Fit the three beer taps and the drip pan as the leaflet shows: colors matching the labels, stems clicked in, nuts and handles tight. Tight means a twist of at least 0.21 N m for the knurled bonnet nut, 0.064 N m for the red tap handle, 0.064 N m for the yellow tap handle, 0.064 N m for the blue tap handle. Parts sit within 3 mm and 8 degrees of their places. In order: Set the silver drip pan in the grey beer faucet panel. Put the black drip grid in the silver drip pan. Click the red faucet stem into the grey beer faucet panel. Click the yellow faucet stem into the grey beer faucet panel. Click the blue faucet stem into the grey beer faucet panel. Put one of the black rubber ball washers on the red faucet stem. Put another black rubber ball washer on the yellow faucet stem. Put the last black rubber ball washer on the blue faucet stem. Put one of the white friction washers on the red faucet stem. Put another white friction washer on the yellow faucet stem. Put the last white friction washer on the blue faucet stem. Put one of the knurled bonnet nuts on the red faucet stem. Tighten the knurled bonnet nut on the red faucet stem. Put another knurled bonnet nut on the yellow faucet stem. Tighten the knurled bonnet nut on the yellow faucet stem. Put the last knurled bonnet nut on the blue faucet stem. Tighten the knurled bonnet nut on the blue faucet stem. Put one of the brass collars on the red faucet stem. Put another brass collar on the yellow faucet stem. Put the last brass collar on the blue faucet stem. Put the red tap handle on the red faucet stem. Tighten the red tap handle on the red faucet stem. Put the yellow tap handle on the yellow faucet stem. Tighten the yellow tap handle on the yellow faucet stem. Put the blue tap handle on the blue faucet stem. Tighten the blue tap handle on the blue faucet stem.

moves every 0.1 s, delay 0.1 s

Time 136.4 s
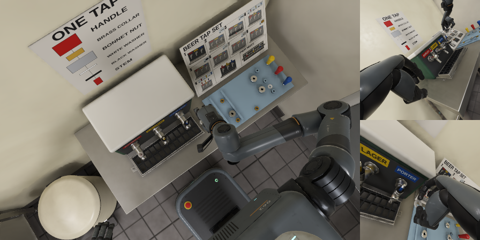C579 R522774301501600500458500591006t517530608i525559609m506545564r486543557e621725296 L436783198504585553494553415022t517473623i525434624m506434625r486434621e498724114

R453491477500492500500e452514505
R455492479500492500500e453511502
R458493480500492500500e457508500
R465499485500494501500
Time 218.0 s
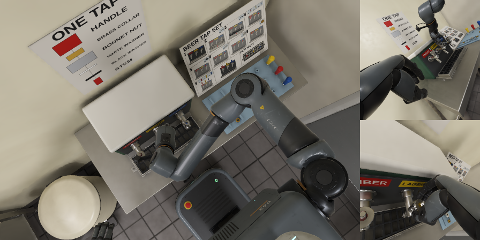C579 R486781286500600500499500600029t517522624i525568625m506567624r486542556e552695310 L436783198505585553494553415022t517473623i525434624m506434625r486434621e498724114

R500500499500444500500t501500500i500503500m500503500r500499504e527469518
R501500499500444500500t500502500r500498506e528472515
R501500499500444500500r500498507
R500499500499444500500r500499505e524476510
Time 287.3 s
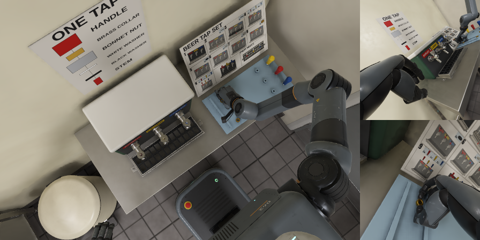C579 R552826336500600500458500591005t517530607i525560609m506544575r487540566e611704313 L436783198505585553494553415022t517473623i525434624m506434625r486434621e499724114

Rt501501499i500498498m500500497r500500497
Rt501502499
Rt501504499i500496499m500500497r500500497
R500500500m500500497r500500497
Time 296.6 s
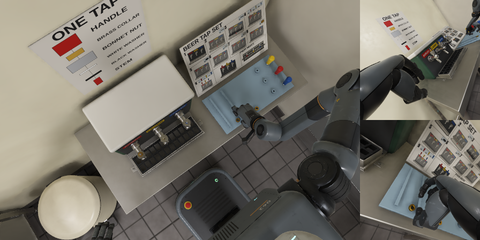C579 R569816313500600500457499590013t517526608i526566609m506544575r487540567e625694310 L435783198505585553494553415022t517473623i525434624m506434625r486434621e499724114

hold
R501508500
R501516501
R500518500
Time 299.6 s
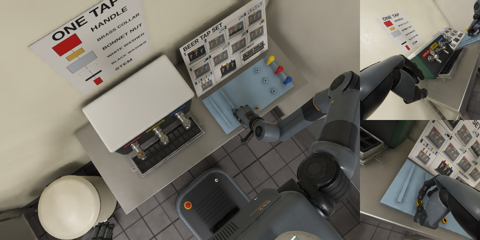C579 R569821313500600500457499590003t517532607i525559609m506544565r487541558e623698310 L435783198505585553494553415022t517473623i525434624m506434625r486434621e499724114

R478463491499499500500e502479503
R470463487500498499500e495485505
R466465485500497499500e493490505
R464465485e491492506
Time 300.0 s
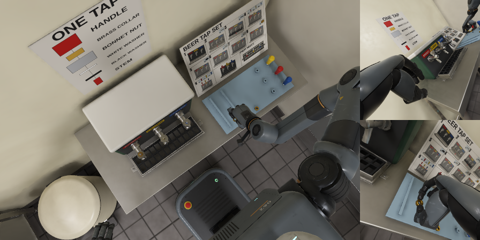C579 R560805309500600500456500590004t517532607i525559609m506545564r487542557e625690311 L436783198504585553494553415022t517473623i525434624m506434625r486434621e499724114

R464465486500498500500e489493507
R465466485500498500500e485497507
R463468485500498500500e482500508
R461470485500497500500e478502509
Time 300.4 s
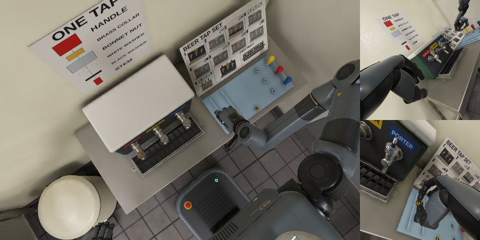C579 R545790303500600500453500588004t517532607i525559609m506545564r487542557e620687314 L436783198505585553494553415022t517473623i525434624m506434625r486434621e499724114

R459472485500497500500e472503510
R457475485500497500500e465502511
R455479485500497500500
R454482484500497500500
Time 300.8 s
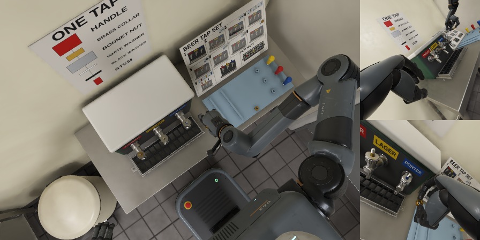C579 R527778297500600500449500586004t517532607i525559609m506545564r487542557e608688318 L436783198504585553494553415022t517473623i525434624m506434625r486434621e499724114

R453486485500497500500e455508504
R452489486501497500500e453506502
R453492487500497501500e455506498
R456494488500497501500e461505496
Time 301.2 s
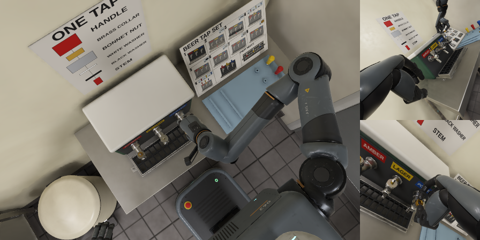C579 R506772291501600500445500583004t517532607i525559609m506545564r487542557e588691320 L436783198504585553494553415022t517473623i525434624m506434625r486434621e499724114

R465500491e468505495
R474506494500499500500e476508494
R482510497e484509495
R487510499
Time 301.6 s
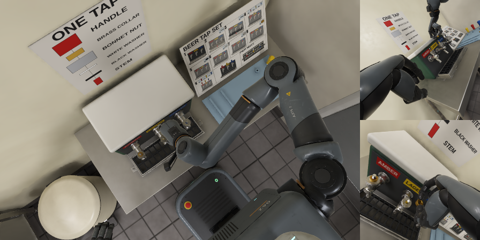C579 R490772287501600500442500582004t517532607i525559609m506545564r487542557e574694318 L435783198505585553494553415022t517473623i525434624m506434625r486434621e499724114

R493507500
hold
R501500499500499501500
hold
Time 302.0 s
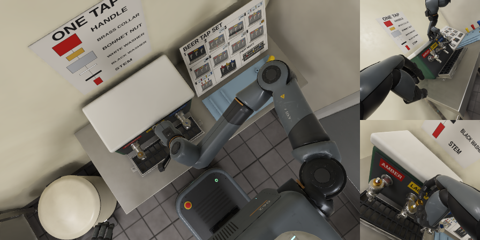C579 R487775287501600500442500582004t517532607i525559609m506545564r487542557e570696317 L435783198505585553494553415022t517473623i525434624m506434625r486434621e499724114

hold
R500501500501500502500
R500503500503500503500
R501504500503500503500
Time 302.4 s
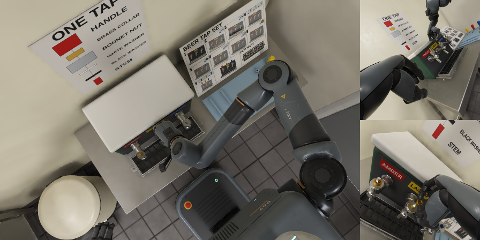C579 R487775287499600501442499581004t517532607i525559609m506545564r487542557e571696317 L436783198505585553494553415022t517473623i525434624m506434625r486434621e499724114

R501504499502500503500
R500504500
R500505500
Ri500493496r500501500
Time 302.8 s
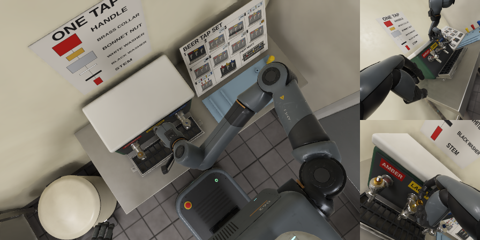C579 R487777286495600504442494581004t517532607i525559609m506545564r487542557e571698317 L436783198505585553494553415022t517473623i525434624m506434625r486434621e499724114

hold
hold
R500505500
R500509500
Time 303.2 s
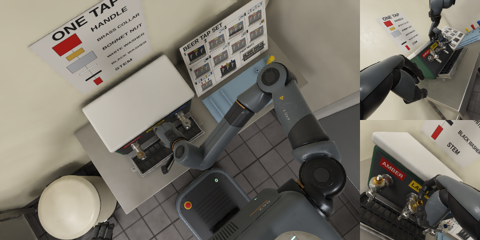C579 R487778286495600504442494581004t517532607i525559609m506545564r486543557e571699316 L435783198505585553494553415022t517473623i525434624m506434625r486434621e499724114

R501510500
R500508500t501504499i499495498
R500504500t501501500i500498499
Rt500499500i500501500
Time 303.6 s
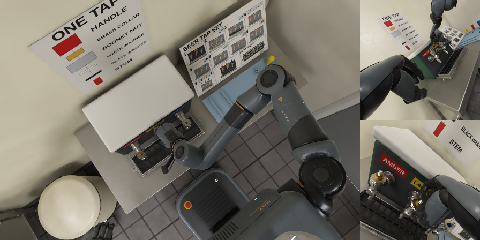C579 R487781286495600504442494581004t517531607i525559609m506545564r486543557e571701316 L435783198505585553494553415022t517473623i525434624m506434625r486434621e499724114

R501500500t500499500
Rt500498500i500502500
Rt500497500i500502500
Ri500502500
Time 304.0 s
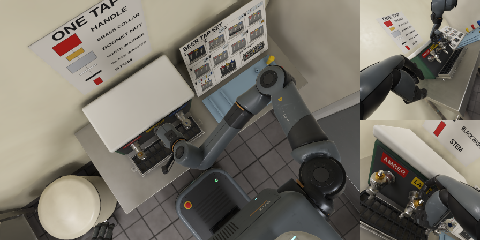C579 R487782286495600504442494581006t517530607i525561609m506545564r486543557e571701316 L436783198505585553494553415022t517473623i525434624m506434625r486434621e499724114

hold
R500499500
R500491500e498491502
R501482500t500498500i500504500m500499502r500499502e501487504
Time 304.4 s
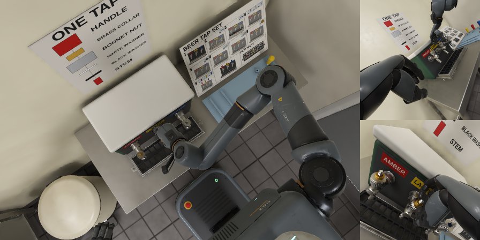C579 R487781286495600504442494581010t517527607i525563609m506545564r486543557e571701316 L435783198505585553494553415022t517473623i525434624m506434625r486434621e499724114

R508478504t500499500m500500506r500499505
R517480508m500498507r500499505
R531488515500500499500m500499507r500499505
R544497521m500500505r500499505e545484509
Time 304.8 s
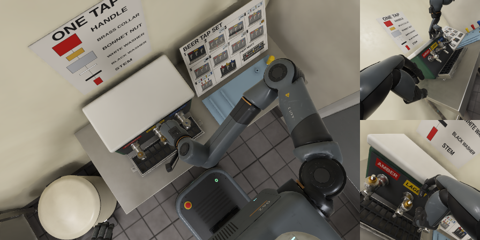C579 R492773289495600504442494581012t517526607i526566609m506543570r487542562e575695318 L435783198505585553494553416022t517473623i525434624m506434625r486434621e499724114

R550502523499500499500m500501504r500499504e551482506
R550503523e552482501
R550503523e554481496
R549504523
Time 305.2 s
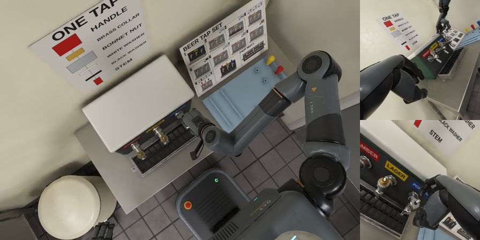C579 R514773298496600503442495581012t517526607i526566609m506544575r487541566e596688320 L436783198505585553494553415022t517473623i525434624m506434625r486434621e499724114

R550507522499500499500r500500501
R550510521
R549512521499500499500
R549515521
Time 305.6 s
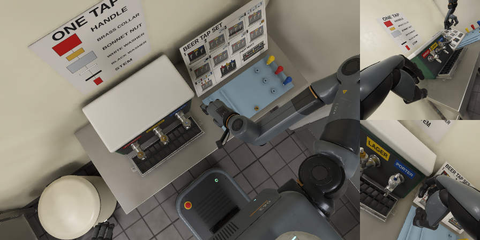C579 R535776308497600502442496581012t517526607i526566609m506544575r487541567e619680314 L436783198505585553494553416022t517473623i525434624m506434625r486434621e499724114

R548519520500500499500e526484483
R547522518500500499500e520486486
R545524517499500499500e517492487
R545526517
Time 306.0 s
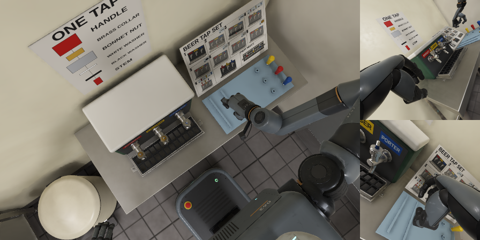C579 R556785316498600502442497581012t517526607i526566609m506544575r487541567e632673306 L436783198505585553494553416022t517473623i525434624m506434625r486434621e499724114

R545527516499501499500
R544529515
R544530515
R542530515499500499500
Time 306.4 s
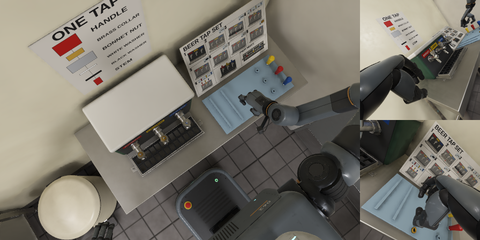C579 R576797322499600501442499582012t517526607i526566609m506544575r487541567e637674303 L436783198505585553494553415022t517473623i525434624m506434625r486434621e499724114

R536533513
R527535510
R515530505e490521508
R506522502
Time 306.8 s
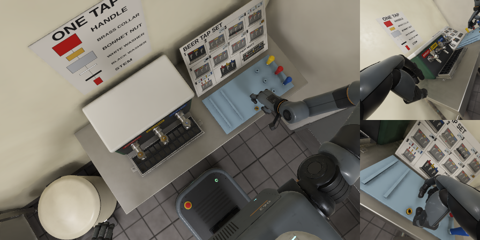C579 R590812327500600500442500582012t517526607i526566609m506544575r487541567e636681304 L436783198504585553494553415022t517473623i525434624m506434625r486434621e499724114

R500511501
hold
hold
hold
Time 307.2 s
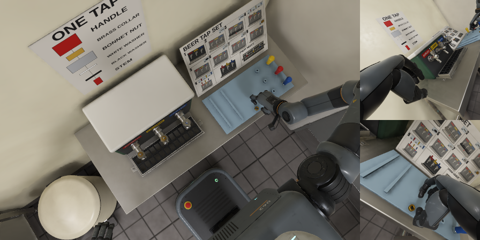C579 R591816327500600500442500582012t517526607i526566609m506544575r487541567e633685305 L435783198505585553494553415022t517473623i525434624m506434625r486434621e499724114

R501509500
R501517501
R500519501
R499516501
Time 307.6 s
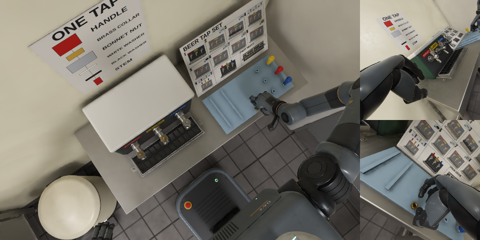C579 R591820327500600500442500582012t517526607i526566609m506544575r487541567e632688306 L436783198505585553494553415022t517473623i525434624m506434625r486434621e499724114

R500514500
R500512499
R500507500
R500502500
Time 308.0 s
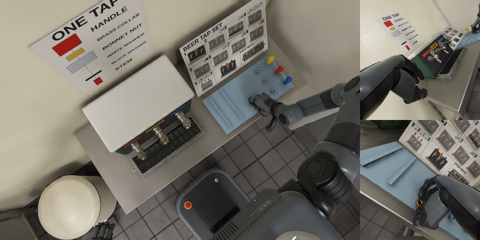C579 R591826327500600500442500582012t517526607i526566609m506544575r487541567e630694306 L436783198505585553494553415022t517473623i525434624m506434625r486434621e499724114

hold
Rt501502500i500498500
Rt501504500i500495500
hold
Rt500503501i500496501
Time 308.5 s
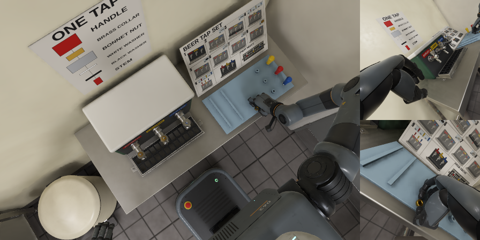C579 R591826327500600500442500582008t517529607i525563608m506544575r487541567e630695306 L436783198505585553494553415022t517473623i525434624m506434625r486434621e499724114

Rt500502501i500496501
Rt500498500i500499500
Rt500500499i500498498m500500498r500500498
Rt501502499i500497498m500500497r500500497
hold
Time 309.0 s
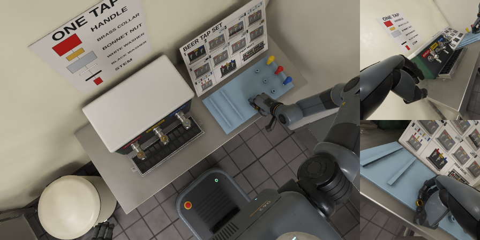C579 R591826327500600500442500582007t517529607i525560608m506544574r487541567e630695306 L435783198505585553494553415022t517473623i525434624m506434625r486434621e499724114

Rt500504499i500497499m500500497r500500497
Ri500496499m500500497r500500497
Rt500504499m500500497r500500497
Rm500500497r500500497
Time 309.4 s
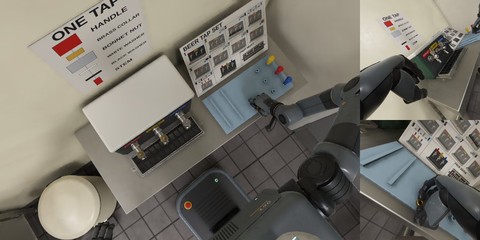C579 R591826327500600500442500582005t517530606i525560608m506544570r487541563e630695306 L436783198505585553494553415022t517473623i525434624m506434625r486434621e499724114

R501500500t501505499i500495498m500500497r500500497
R501496500m500500497
R500491500t501506499i500494498m500500497r500501497
R500486500m500500497
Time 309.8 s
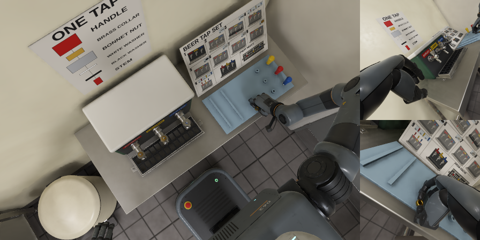C579 R591826327500600500442500582005t517530607i525559608m506544567r487541559e630694306 L436783198505585553494553415022t517473623i525434624m506434625r486434621e499724114

R498481499t501506498m500501498
R490473497r500501499
R480467494
R469468489e502478501
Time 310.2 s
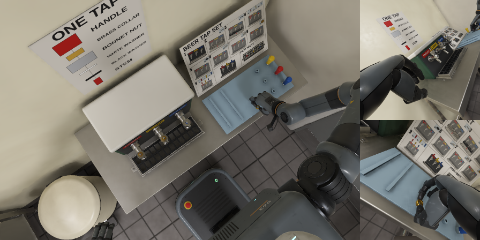C579 R589817327500600500442500582005t517531607i525559609m506545564r487542557e633687305 L436783198505585553494553415022t517473623i525434624m506434625r486434621e499724114

R459471486e496486504
R455473486e495492505
R456474485e493494505 Le500499500
R455474485e491496506
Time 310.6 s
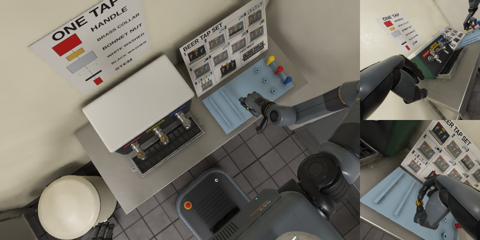C579 R573804322500600500442500582005t517531607i525559609m506545564r486542556e633680306 L435783198504585553494553415022t517473623i525434624m506434625r486434621e499724114

R455473485e488498508 Le500501500
R455473485e485498510
R455473485
R455473485
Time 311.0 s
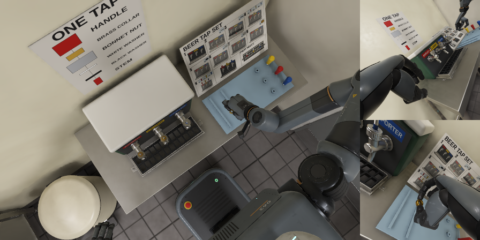C579 R554792315500600500442500582005t517531607i525559609m506545564r486542556e628679310 L436783198505585553494553415022t517473623i525434624m506434625r486434621e499724114

R455474485
R455473485
R456473485e468501513 Le499500500
R457474485e463499513
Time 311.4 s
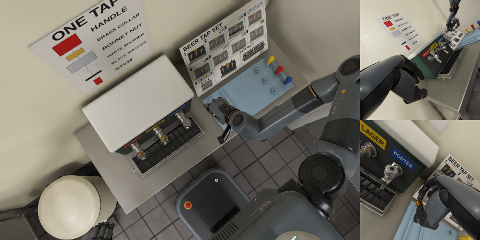C579 R534781309500600500442500582005t517531607i525559609m506545564r486542556e618681315 L436783198504585553494553415022t517473623i525434624m506434625r486434621e499724114

R458477486
R464487490
R471498493
R479507496
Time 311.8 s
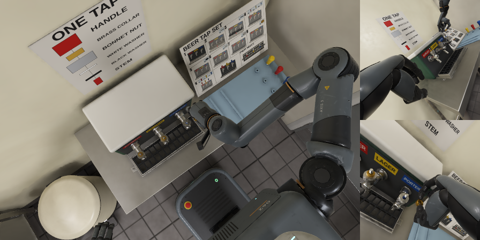C579 R516772304500600500442500582005t517531607i525559609m506545564r486542556e602681320 L435783198505585553494553415022t517473623i525434624m506434625r486434621e499724114

R485510498
R492507499
hold
hold
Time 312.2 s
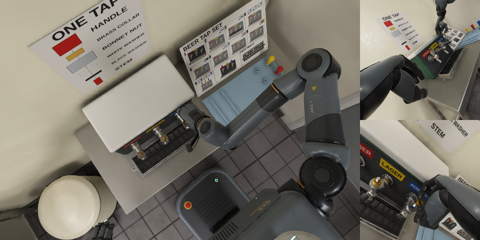C579 R509775303500600500442500582005t517531607i525559609m506545564r486542556e595685321 L435783198504585553494553415022t517473623i525434624m506434625r486434621e499724114

hold
hold
R500501500503500500500
R500502500506500499500
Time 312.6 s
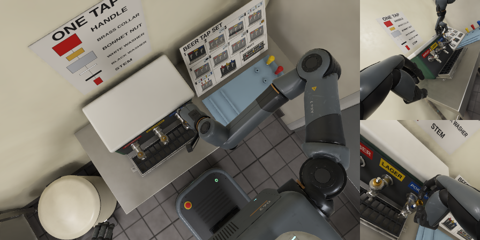C579 R509775303500600500442500582005t517531607i525559609m506545564r486542556e595685321 L436783198505585553494553415022t517473623i525434624m506434625r486434621e499724114

R500503499506500499500
R500504498505500500500
R501505499503500500500e494502500
R501505500i500493496
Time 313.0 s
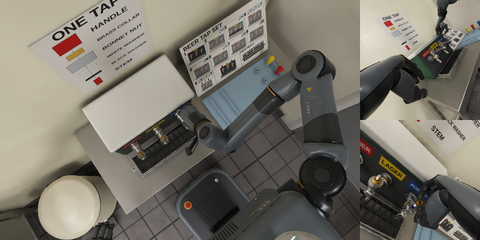C579 R509776303501600508442494581005t517531607i525559609m506545564r486542556e592688321 L435783198505585553494553415022t517473623i525434624m506434625r486434621e499724114

R500503501
R500502500
hold
hold
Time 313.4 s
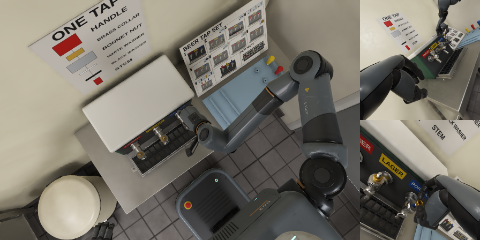C579 R509778303501600509442493581005t517531607i525559609m506545564r486542556e591688321 L436783198505585553494553415022t517473623i525434624m506434625r486434621e499724114

R500505500
R500509500
R500510499
R500508500t501504499i499495497
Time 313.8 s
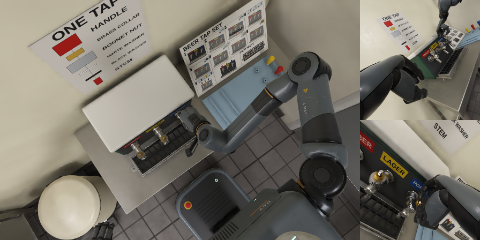C579 R509780303501600509442493581005t517531607i525559609m506545564r486542556e590690320 L436783198505585553494553415022t517473623i525434624m506434625r486434621e499724114

Rt501501500i500498499
R500501500t500499500i500501500
hold
Rt500498500i500502500
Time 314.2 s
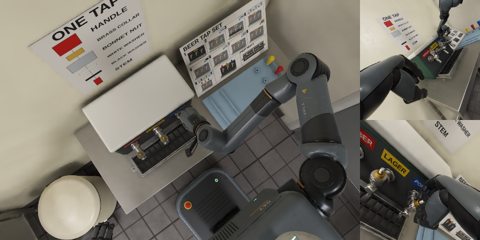C579 R509782303501600509442493581006t517530607i525560609m506545564r486542556e590691320 L436783198505585553494553415022t517473623i525434624m506434625r486434621e499724114

Rt500497501i500502500
hold
Rt500497501
R501499500
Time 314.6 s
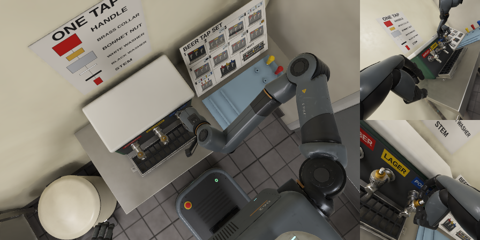C579 R509782303501600509442493581008t517529607i525562609m506545564r486542556e590691320 L435783198505585553494553415022t517473623i525434624m506434625r486434621e499724114

R501491500
R501481500t500498500
R505474501499500500500t500501500i500502500m500499505r500499504e511481502
R511469503498500500500t500502500m500498507r500499505e519476501
